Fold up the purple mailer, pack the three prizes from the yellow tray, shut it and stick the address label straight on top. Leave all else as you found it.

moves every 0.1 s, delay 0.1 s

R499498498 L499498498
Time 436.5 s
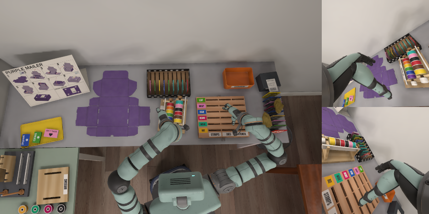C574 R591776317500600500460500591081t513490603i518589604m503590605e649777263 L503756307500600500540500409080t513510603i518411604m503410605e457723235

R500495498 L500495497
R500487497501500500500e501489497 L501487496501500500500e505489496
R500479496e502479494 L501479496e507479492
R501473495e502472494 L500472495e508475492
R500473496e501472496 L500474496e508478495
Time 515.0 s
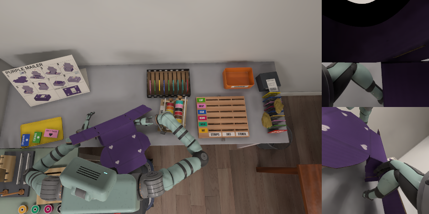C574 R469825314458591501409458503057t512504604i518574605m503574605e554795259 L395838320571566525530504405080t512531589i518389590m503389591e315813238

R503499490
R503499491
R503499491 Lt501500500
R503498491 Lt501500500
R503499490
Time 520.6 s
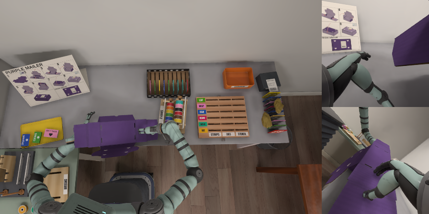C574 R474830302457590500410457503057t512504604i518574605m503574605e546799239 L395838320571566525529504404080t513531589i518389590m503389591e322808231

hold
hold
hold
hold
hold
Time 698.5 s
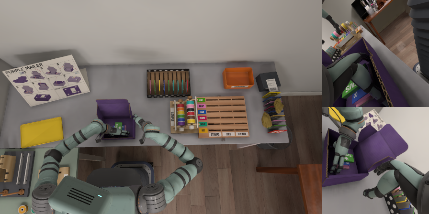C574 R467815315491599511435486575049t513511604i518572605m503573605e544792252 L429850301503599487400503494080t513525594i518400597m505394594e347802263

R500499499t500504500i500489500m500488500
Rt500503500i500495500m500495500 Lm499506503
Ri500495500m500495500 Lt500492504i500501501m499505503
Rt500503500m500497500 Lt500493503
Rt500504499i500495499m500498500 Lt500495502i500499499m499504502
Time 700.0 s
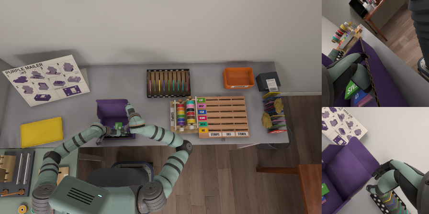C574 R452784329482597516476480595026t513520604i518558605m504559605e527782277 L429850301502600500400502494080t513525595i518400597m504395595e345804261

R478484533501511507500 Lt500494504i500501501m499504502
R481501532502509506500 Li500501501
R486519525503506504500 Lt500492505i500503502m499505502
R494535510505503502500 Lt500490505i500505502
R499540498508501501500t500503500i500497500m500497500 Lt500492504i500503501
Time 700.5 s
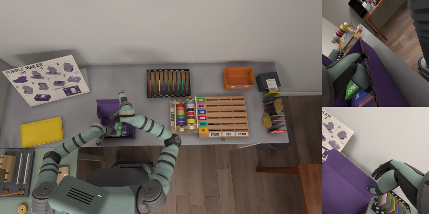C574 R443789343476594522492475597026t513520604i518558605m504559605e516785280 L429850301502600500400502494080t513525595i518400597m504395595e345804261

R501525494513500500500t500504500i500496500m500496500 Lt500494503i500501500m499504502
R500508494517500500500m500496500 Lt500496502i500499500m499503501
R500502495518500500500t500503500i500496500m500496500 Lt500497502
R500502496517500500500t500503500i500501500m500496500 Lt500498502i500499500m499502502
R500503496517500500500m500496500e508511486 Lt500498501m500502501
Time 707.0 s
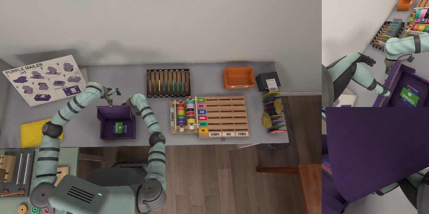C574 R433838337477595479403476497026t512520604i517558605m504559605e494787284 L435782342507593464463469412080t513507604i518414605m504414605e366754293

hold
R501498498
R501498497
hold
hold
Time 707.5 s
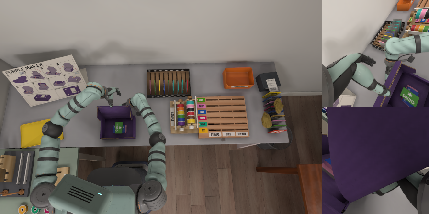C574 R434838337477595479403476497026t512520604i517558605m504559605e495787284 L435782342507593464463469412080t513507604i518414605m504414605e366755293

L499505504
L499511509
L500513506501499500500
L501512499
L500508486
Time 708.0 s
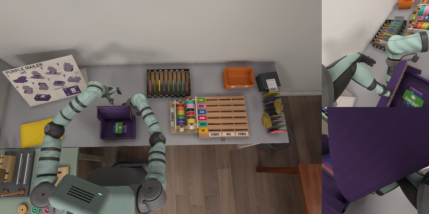C574 R434838337477595479403476497026t512520604i517558605m504559605e495787284 L435788345507593464464469412080t513508604i518414605m504414605e367758293

L500503474501500499500
R500497496501499500500 L500501468503501499500
R500497494 L501502465504502500500
R500497493 L502504466505503501500
R501498493 L503508467506504502500
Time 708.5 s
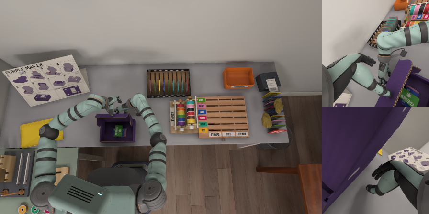C574 R434837335477595480403476496026t512520604i517558605m504559605e497789283 L435790328507595471462475411080t513507604i518414605m504414605e358762291

L504512465507506503500t500499500
R501498498500499500500 L504517462507507504500e495515495
L503522462507506504500e497518494
L503525465508506504500e498519493
L502526471509505502500
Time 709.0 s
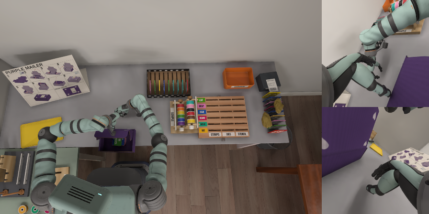C574 R434837334477595480403476495026t512520604i517558605m504559605e497789283 L437801309497599485453485413080t514511603i518414605m504414605e354769288

L502527477511504500500
L501519485510503498500
L500511492509502495500
L499508495509501494500
L499507495509501495500
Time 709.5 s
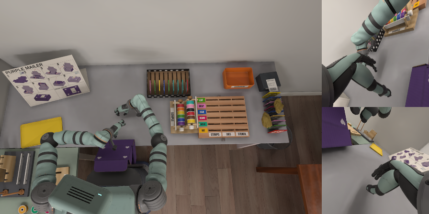C574 R434837334477595480403476495026t512520604i517558605m504559605e497789283 L438812303504600505449507415080t513507604i518414605m504414605e351781282

Lt500500501
L500501499
hold
hold
L500498499
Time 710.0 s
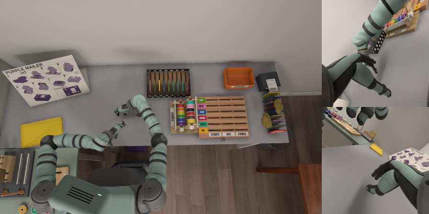C574 R434837334477595480403476495026t512520604i517558605m504559605e497789283 L438813303505600508448509415080t513507604i518414605m504414605e350783280

hold
L500497498
hold
L500498498
hold
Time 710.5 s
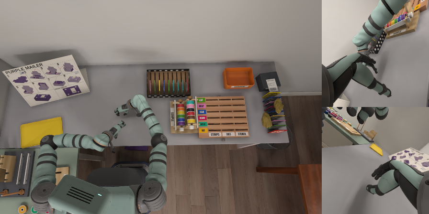C574 R434837334477595480403476495026t512520604i517558605m504559605e497789283 L438812302505600508448509415080t513507604i518414605m504414605e350783280

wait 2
B494500500
B483499500
L500497496501500500500 B471498500
B461497501
B452496501
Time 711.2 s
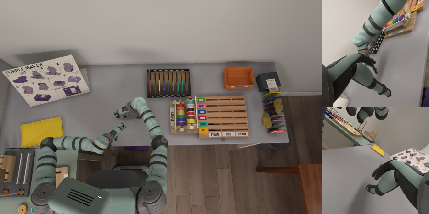C574 R435838326477595479403476495026t512520604i517558605m504559605e499789271 L438813294505600508448509415080t513507604i518414605m504414605e351783268

R500497496 L500498497 B445496501
B440496501
B437495501
B437495501
B438496501
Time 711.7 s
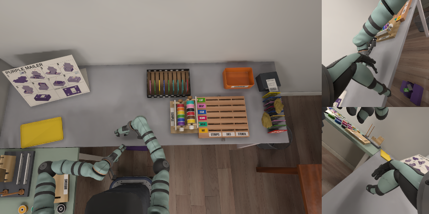C574 R437837293478595480403476494026t512520604i517558605m504559605e501789238 L441812261505600508449510415080t513507604i518414605m504414605e353783235

B442496501
B448496501
B456497500
B466498500
B476498501
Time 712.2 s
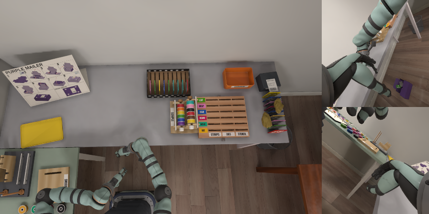C574 R439837263477595480403476494026t512520604i517558605m504559605e502788212 L443812232505600509449510415080t513507604i518414605m504414605e355783208

B488499501
hold
hold
hold
hold
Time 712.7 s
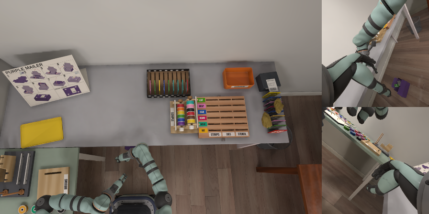C574 R439838260478595479403476494026t512520604i517558605m504559605e503788209 L443813228505600508449509414080t513507604i518414605m504414605e356783205

hold
hold
hold
hold
hold
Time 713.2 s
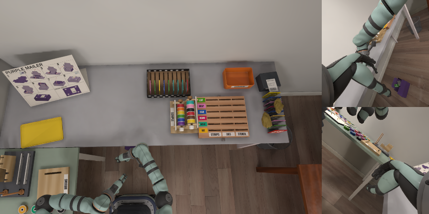C574 R440837260478595480403476494026t512520604i517558605m504559605e503788209 L444812228505600508449510415080t513507604i518414605m504414605e356783205

hold
B500497500
B500490500
B500480500
B500469499
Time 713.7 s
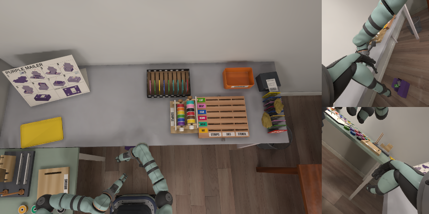C574 R443837260478595480403477494026t512520604i517558605m504559605e508789209 L447812228505599508449510415080t513507604i518414605m504414605e360783205

B500460499
B500452499
B500445499
B500440499
B500437499
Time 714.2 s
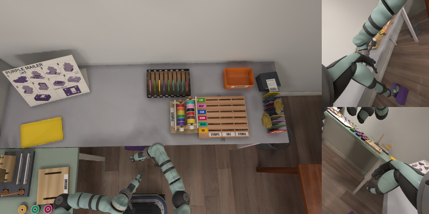C574 R472837260478595480403476494026t512520604i517558605m504559605e535789209 L476812228505600508449510415080t513507604i518414605m504414605e388783206

B500434498
B500434498
B500435499
B499437499
B499442499
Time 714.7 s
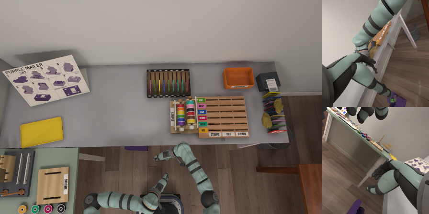C574 R506837261477595480403476495026t512520604i517558605m504559605e572789209 L509812229505600508448510415080t513507604i518414605m504414605e425783207

B500448499
B500455499
B500463499
B500473499
B500483499
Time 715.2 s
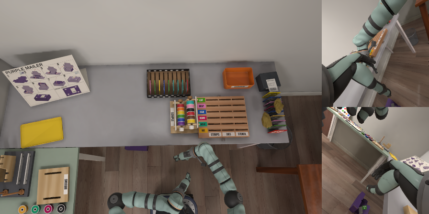C574 R532837261477595480403476495026t512520604i517558605m504559605e595788209 L536812229505600508448509415080t513507604i518414605m504414605e448783207

B500493500
hold
hold
hold
hold
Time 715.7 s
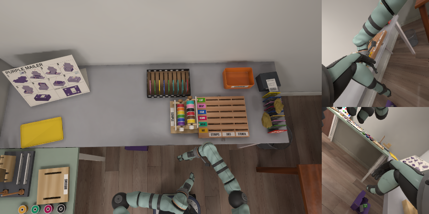C574 R534837261478595480403476495026t512520604i517558605m504559605e597789209 L537812229505600508448510415080t513507604i518414605m504414605e450783207

hold
hold
hold
hold
R505507493501503499500 L479506503499497500500t500502500i500499500m500499501
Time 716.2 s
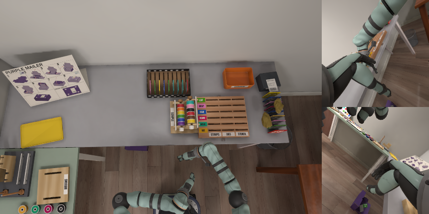C574 R534837261477595480403476495026t512520604i517558605m504559605e597789209 L538812229505600508448510415080t513507604i518414605m504414605e450783207

R510517487502505498500 L459514507498494501500t500507497i500493497m500493499
R511520484502505498500 L453517508498493501500t500512494i500488494m500488495
R512519484502506498500 L453517508498493501500t502516491i500485491m500484491
R512519485502506498500 L453517508498492501500t498516490i500480487m500485490
R512520485501506498500 L453517508498492501500t498513490i500484488m500486490
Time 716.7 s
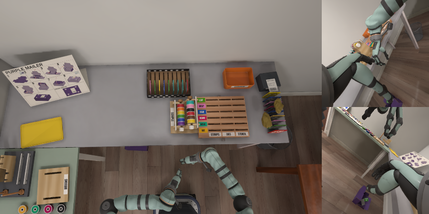C574 R541848254479597486402480505026t512520604i517558605m504559605e608798200 L513822234503600505459505409080t513523596i517401599m504399598e429783195

R512520485501506498500 L454517508498493501500e469489478
R512519485502506498500 L454518508498493501500i500495494
R512519486502506498500 L455521507498492502500t501502498i500498497
R512519486502505498500 L456523506498492502500
R512520485502505497500 L459527504498493501500
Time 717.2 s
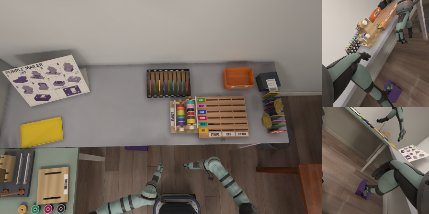C574 R547859247482598491403483515026t512520604i517558605m504559605e616805190 L490832238501600501471501404080t512531590i517390590m504390591e415778182

R512520485502506497500 L462531502498493501500
R512520486502506498500 L465535500497493501500
R512519486502506498500 L468538498497494501500
R512519486502506498500 L471540496497494501500
R512520485502506498500 L473541495497494500500e502510491
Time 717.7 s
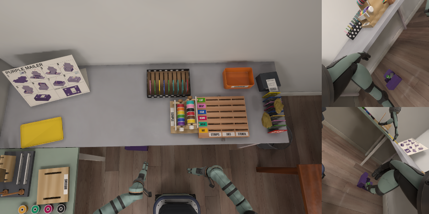C574 R553871240486599496404487525026t512520604i517558605m504559605e621810179 L470852238500600495484496401080t512531589i517390590m504390591e411782173

R512520485502505498500 L474541495497494500500e503511494
R512519486502505498500 L473541495497494501500
R512520486502506498500 L473541496497494501500
R512519486502506497500 L473541496497494501500
R512519486502506497500 L474541495498494501500
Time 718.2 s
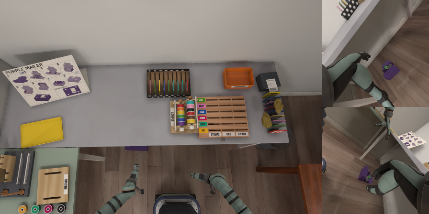C574 R560883232489599501407490535026t512520604i517558605m504559605e623814168 L454876236500599489495489401080t512531589i517390590m504390591e414789170

R511518487502505498500 L475538495498495501500
R507511491501503499500 L485522497499497501500
L495505499
L500499500500499500500
hold
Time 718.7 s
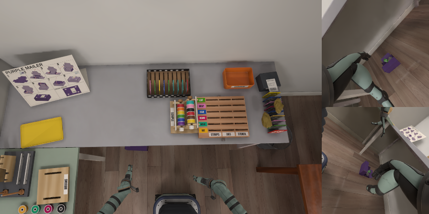C574 R564889228492600504409491541026t512520604i517558605m504559605e623815164 L446889234500599486501486401080t512531589i517390590m504390591e417794170

L501498499
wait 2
R500499500 L501498500
hold
L501499500
hold
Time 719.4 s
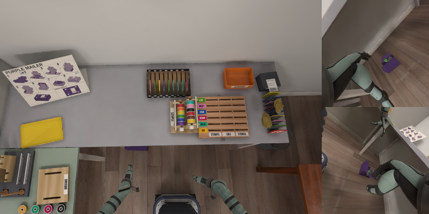C574 R564889229492600503409491540026t512520604i517558605m504559605e623815164 L446890235500599486502486401080t512531589i517390590m504390591e417794170

hold
hold
R501500499 L500499499
R501503499e501502503 L500503499e501505499
R500508499e502507504 L501508498e501512497
R500513499e503513504 L500512499e500518496
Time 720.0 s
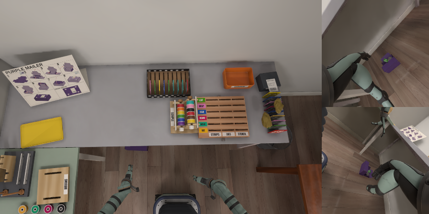C574 R564893228492600503409491540026t512520604i517558605m504559605e623817165 L446893234500599486502486401080t512531589i517390590m504390591e418797169

R500516499e505517503 L500516499e499523496
R501519499e504520504 L501520499500500500500e499526496
R501523499499500500500e503521505 L500523499e501528497
R500523499e502521505 L500523499500500500500e501528498
R500522499e503521504 L500522499e500526498
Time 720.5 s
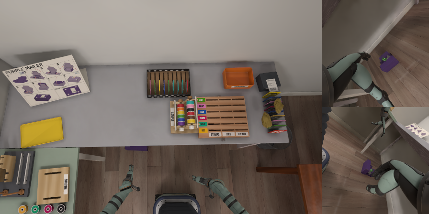C574 R564904228492600502409492541026t512520604i517558605m504559605e625827167 L446904234500599485502485401080t512531589i517390590m504390591e418811167

R500520499e504521503 L501519499e499525498
R501519499e505521503 L501518499500500500500e498524498
R500519499e505521504 L500519499e498524499
R500518500e505521504 L500518499e497523499
R501518500e505521504 L500518499e498523499
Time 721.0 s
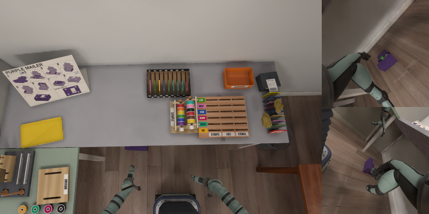C574 R564916228492600502409492541026t512520604i517558605m504559605e628839169 L446916234501599485502485401080t512531589i517390590m504390591e417824166

R500518499e505521503 L500518499e498523499
R500517499e505521503 L500518499e498523500
R500519499e505521504 L500519499500500500500e499524500
R500519500500500500500e505521505 L501519499e498524500
R500518499e505522504 L501517500e497523500
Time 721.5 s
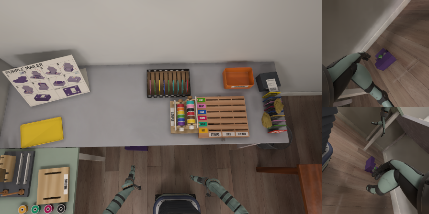C574 R564927228492600502409492541026t512520604i517558605m504559605e631851170 L446928233501599485501485401080t512531589i517390590m504390591e416837165

R500519499e505522504 L500518500e498524500
R500518499e505522504 L500518499e498524499
R500518499e505522504 L500518499500500500500e498524500
R501517499e506522504 L500518499e497523500
R501517500e506523504 L500518499e497524500
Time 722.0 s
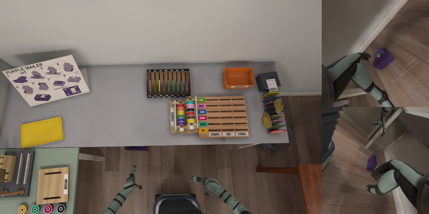C574 R564939227492600502409492541026t512520604i517558605m504559605e634863172 L446940233500599484502484401080t512531589i517390590m504390591e414850165

R500519500e505524505 L500519500e498525499
R500520500e505524506 L500519500e499525499
R500518500e506523505 L500518500e498524499
R500517500e506523505 L500518500e498524499
R500517500e506523505 L501516500e498524499
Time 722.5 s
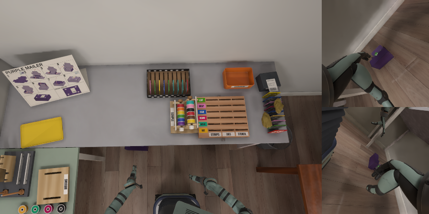C574 R564950228492600502409492541026t512520604i517558605m504559605e637876174 L446951234501599485502485401080t512531589i517390590m504390591e413863164

R500517500e506523506 L501516500501500500500e498524498
R500515500e507522506 L500514500e498524498
R500511501501500500500e508521505 L500510501e497522498
R500506501e506514505 L500506500501500500500e499517497
Re504505505 L501502501e502510497
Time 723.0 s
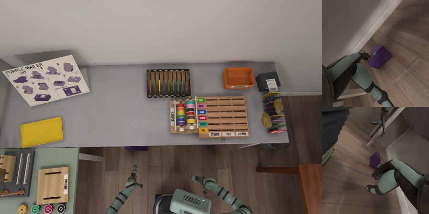C574 R564957229492600503409492541026t512520604i517558605m504559605e641888176 L446957234501599486501486401080t512531589i517390590m504390591e411875162

R500498500501500500500 L500499500e504505498
Le503503500
L500500499
hold
hold
